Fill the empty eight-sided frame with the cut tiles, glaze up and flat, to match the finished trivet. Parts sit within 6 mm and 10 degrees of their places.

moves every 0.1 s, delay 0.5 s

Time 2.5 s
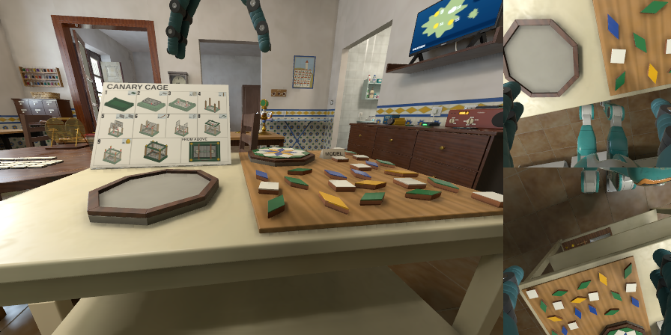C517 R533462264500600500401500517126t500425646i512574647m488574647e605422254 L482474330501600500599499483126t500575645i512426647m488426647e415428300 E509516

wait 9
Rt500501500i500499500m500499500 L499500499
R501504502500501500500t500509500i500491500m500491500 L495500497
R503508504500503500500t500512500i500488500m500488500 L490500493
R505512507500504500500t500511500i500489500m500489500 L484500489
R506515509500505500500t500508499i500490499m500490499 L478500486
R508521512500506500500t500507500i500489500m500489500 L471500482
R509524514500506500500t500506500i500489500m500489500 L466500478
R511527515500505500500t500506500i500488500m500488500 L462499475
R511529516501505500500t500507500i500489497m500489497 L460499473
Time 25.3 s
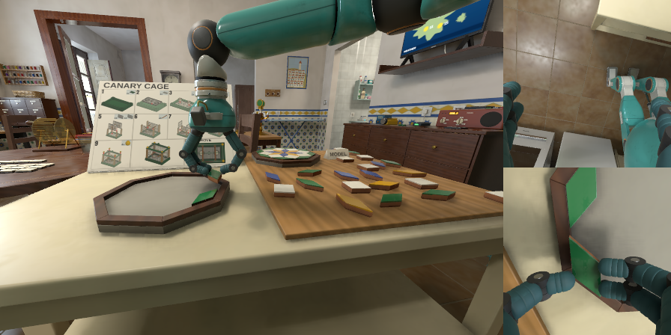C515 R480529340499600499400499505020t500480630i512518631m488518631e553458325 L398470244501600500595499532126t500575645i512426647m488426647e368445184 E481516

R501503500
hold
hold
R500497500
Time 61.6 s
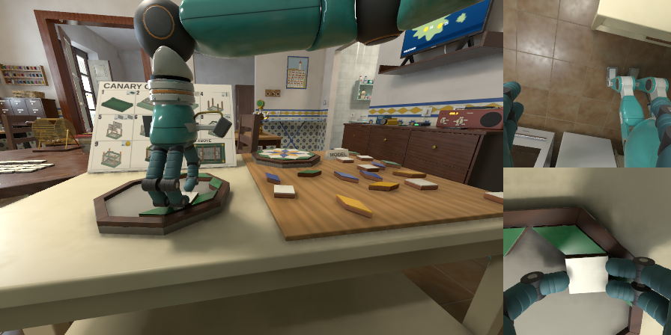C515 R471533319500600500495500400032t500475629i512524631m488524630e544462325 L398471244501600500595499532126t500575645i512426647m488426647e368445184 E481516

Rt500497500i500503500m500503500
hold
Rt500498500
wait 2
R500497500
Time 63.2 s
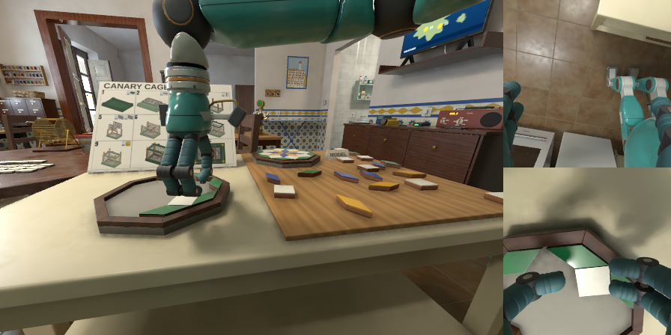C515 R480529321500600500485500401039t500472629i512527631m488527631e557459325 L398471244501600500595499532126t500575645i512426647m488426647e368445184 E481516

R554501511500517499500e547493479
R554501511500518500500e547491474
R554500511500518500500e542490472
R554500510499517500500
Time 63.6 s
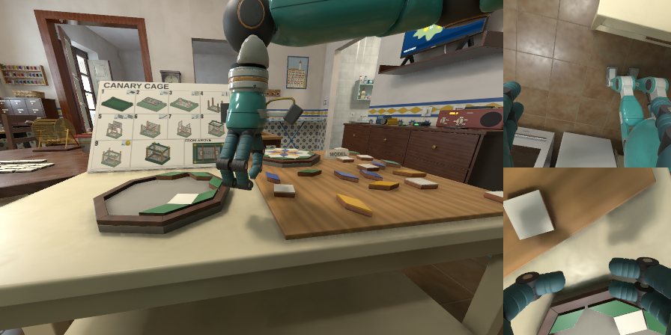C515 R503528325499600500460500408039t500472629i512527631m488527631e580456321 L398470244501600501595499532126t500575645i512426647m488426647e368445184 E481516

R554499511500517500500
R554500511500517499500
R554500511500517499500
R554501511500517500500
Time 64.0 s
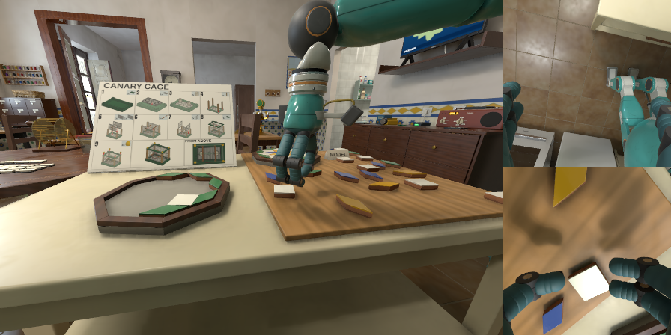C515 R527529329499600500437500422039t500472629i512527631m488527631e600453310 L398471244501600500595499532126t500575645i512426647m488426647e368445184 E481516

R554501510500517500500
R553500510500518500500
R551500510500517500500
R545501509500517500500
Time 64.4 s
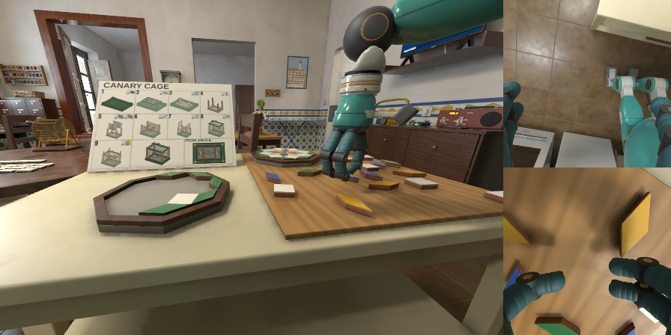C515 R547528333500600500421500438039t500472629i512527631m488527631e611450299 L398470244501600500595499532126t500575645i512426647m488426647e368445184 E481516

R538502508500517499500
R529504506500515500500
R520505504500512500500
R512504503500508500500
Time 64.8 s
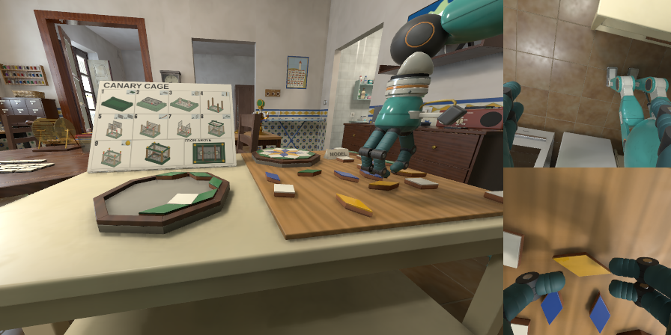C515 R573528338499600500407500464039t500472629i512527631m488527631e622447284 L398470244501600500595499532126t500575645i512426647m488426647e368445184 E481516

R505502501
hold
hold
hold
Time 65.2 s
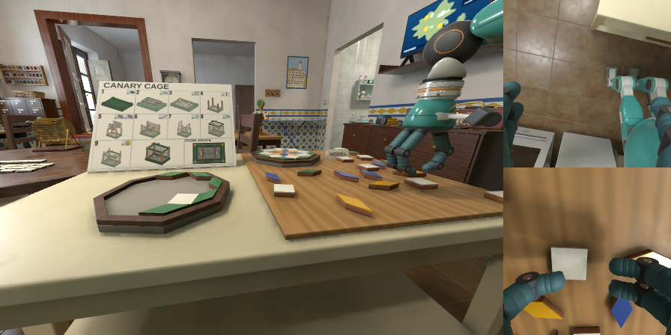C515 R588529341499600500401499486039t500472629i512527631m488527631e624446279 L398470244501600500595499532126t500575645i512426647m488426647e368445184 E481516

R499496500
R499493500
R500498500
R500505500
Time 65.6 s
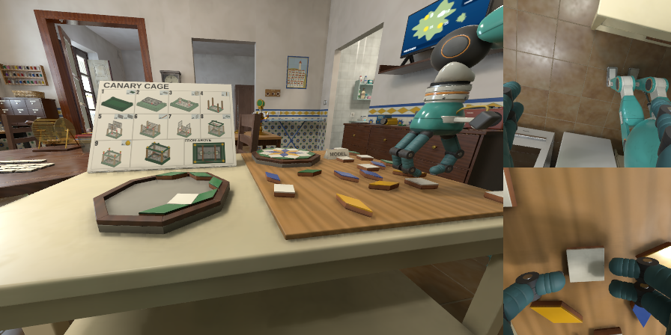C515 R591530341500600500400500491039t500472629i512527631m488527631e624446279 L398470244501600500595499532126t500575645i512426647m488426647e368445184 E481516

hold
hold
hold
R500496500
R500494500
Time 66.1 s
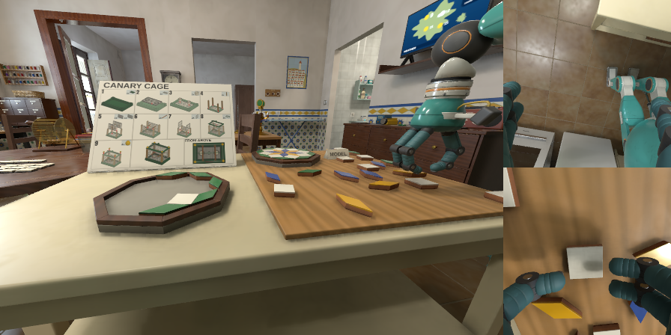C515 R590529341500600500400500491039t500472629i512527631m488527631e624445279 L398470244501600500595499532126t500575645i512426647m488426647e368445184 E481516

R500499500
R500505500
R500505500
hold
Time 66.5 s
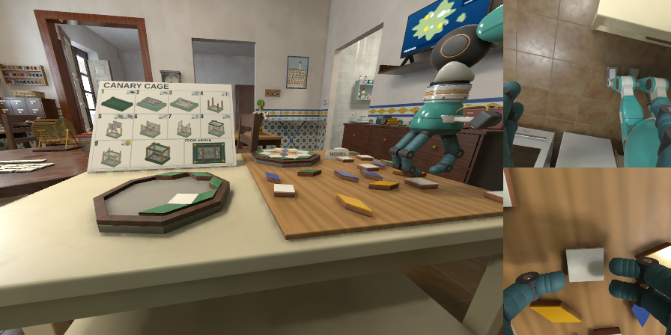C515 R590530341500600500400500491039t500472629i512527631m488527631e624446279 L398470244501600500595499532126t500575645i512426647m488426647e368445184 E481516

hold
R500496500
R500494500
R500498500
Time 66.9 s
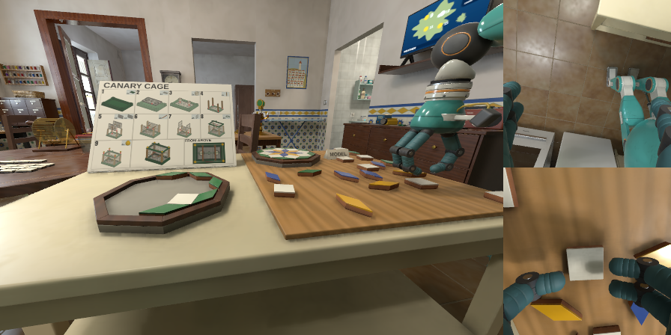C515 R590530341500600500400500491039t500472629i512527631m488527631e624446279 L398470244501600500595499532126t500575645i512426647m488426647e368445184 E481516

R500504500
R500505500
hold
hold
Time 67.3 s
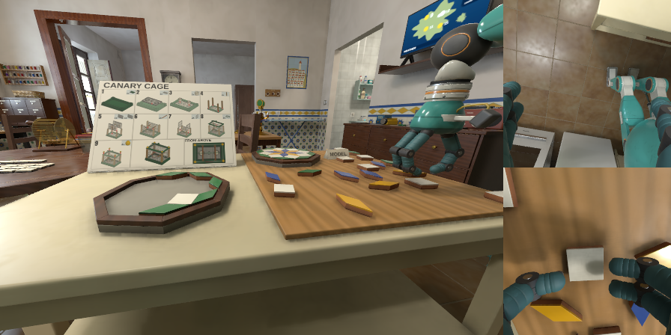C515 R590529341500600500400500491039t500472629i512527631m488527631e624445279 L398470244501600500595499532126t500575645i512426647m488426647e368445184 E481516

hold
R500496500
R500494500
R500499500
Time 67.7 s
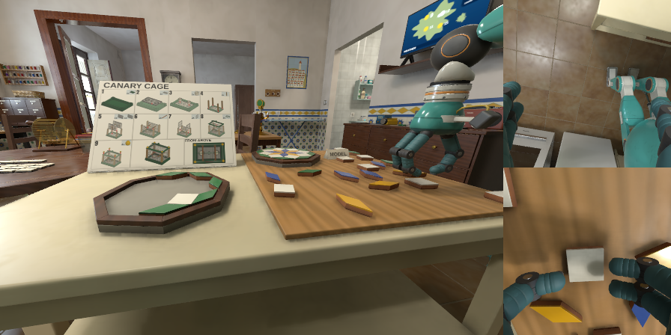C515 R590530341500600500400500491039t500472629i512527631m488527631e624445279 L398470244501600500595499532126t500575645i512426647m488426647e368445184 E481516

R500505500
R500505500
hold
hold
R500505499
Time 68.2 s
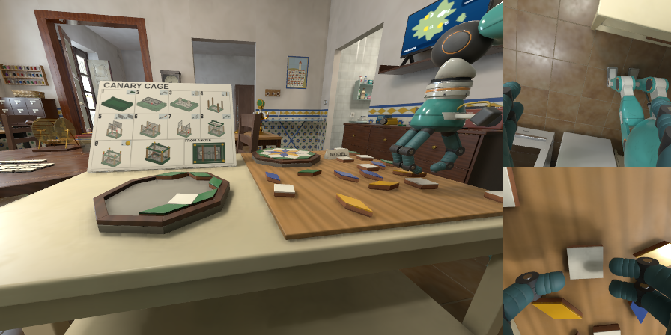C515 R590529341499600500400500491039t500472629i512527631m488527631e624445279 L398470244501600500595499532126t500575645i512426647m488426647e368445184 E481516

R501509499
R501510499
R500508499
R500505499
hold
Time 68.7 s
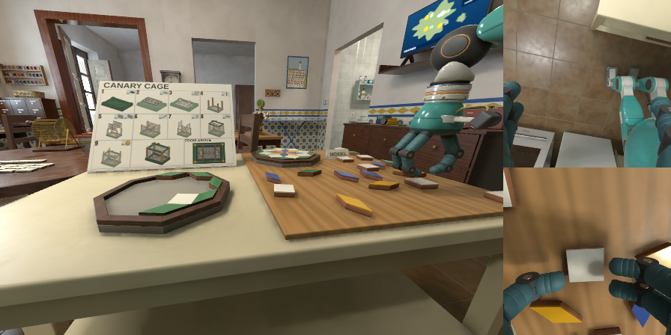C515 R590530341500600500400500491039t500472629i512527631m488527631e624445279 L398470244501600500595499532126t500575645i512426647m488426647e368445184 E481516

hold
Rt500505500i500496500m500496500
Ri500495500m500495500
Rt500505500i500495500m500495500
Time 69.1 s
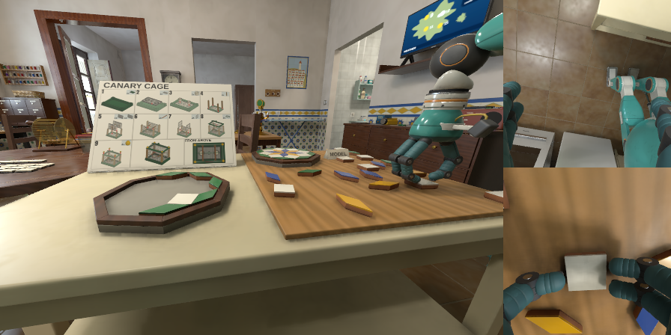C515 R591534341499600500400500491039t500472629i512527631m488527631e624446280 L398470244501600500595499532126t500575645i512426647m488426647e368445184 E481516

Rt500498500i500499500m500495500
Rt500500499i500499499m500499499
Rt500502498i500498499m500498499
R500499500i500498499
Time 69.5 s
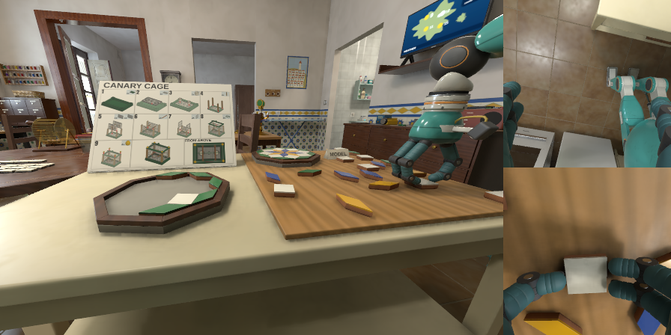C515 R591534340500600500400500491033t500475629i512525631m488525631e624446280 L398470244501600500595499532126t500575645i512426647m488426647e368445184 E481516

R500493500t500504498i500497499m500497499
R498487500t500505498i500496499
R490485499500499499500i500495499m500496499
R479485498500497500500t500506498
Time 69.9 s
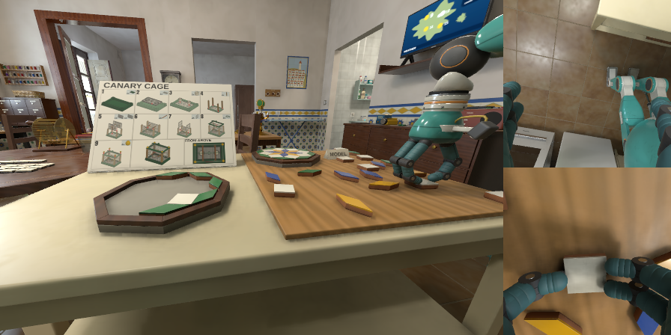C515 R591534341500600500400500491032t500474629i512523630m488523630e624446280 L398470244501600500595499532126t500575645i512426647m488426647e368445184 E481516

R467489497499494500500
R458493496499492500500i500495498
R452498496500492500500
R449500495500493500500e484506527
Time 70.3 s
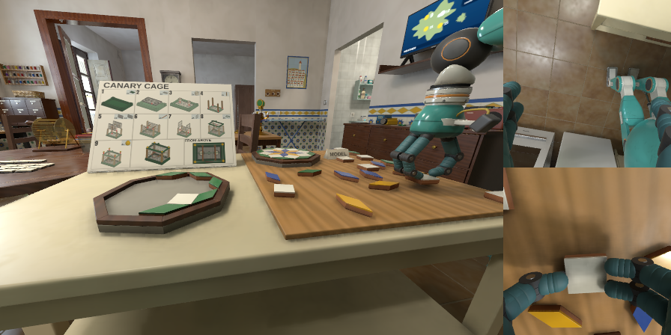C515 R589529340500600500400500491032t500474629i512523631m488523631e624445279 L398470244501600500595499532126t500575645i512426647m488426647e368445184 E481516

R448500495500492500500e481505529
R447499495500492500500e477504531
R447500494500492500500e474507532
R448500495500492501500e471506531
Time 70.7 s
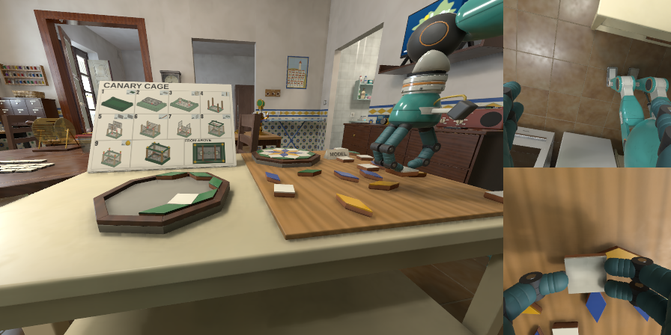C515 R572526339500600500402500480032t500474629i512523631m488523631e621448286 L398470244501600500595499532126t500575645i512426647m488426647e368445184 E481516

R447500495500492501500e468508531
R447499496500493500500e465506530
R448500495500493500500
R448500495500492501500
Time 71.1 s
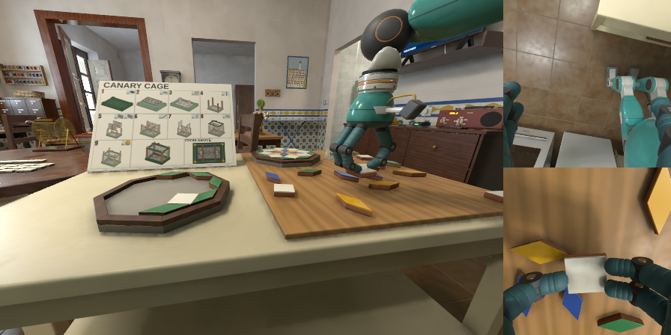C515 R552526337500600500404500471032t500474630i512523631m488523631e614449296 L398470244501600500595499532126t500575645i512426647m488426647e368445185 E481516

R448500495500492501500
R447499495500492500500
R447499495500492500500
R448500495500492500500e452502514
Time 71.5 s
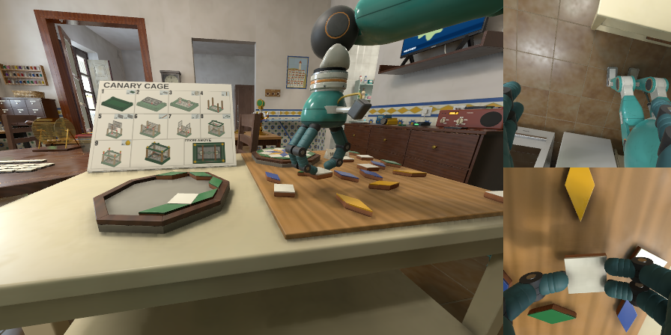C515 R526526335500600500409500459032t500474630i512523631m488523631e596453313 L398470244501600500595499532126t500575645i512426647m488426647e368445185 E481516

R450501495500492501500
R453501495500492501500
R460502496500492500500
R467503497501493500500
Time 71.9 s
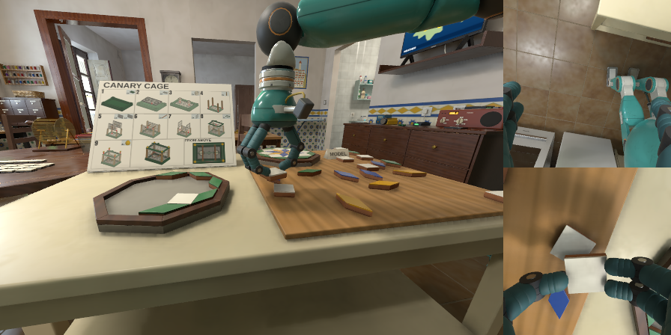C515 R503526333500600500415500448032t500474630i512523631m488523631e576456322 L398470244501600500595499532126t500575645i512426647m488426647e368445185 E481516

R477505498501494501500
R485506498500495501500
R493504499
R498501500
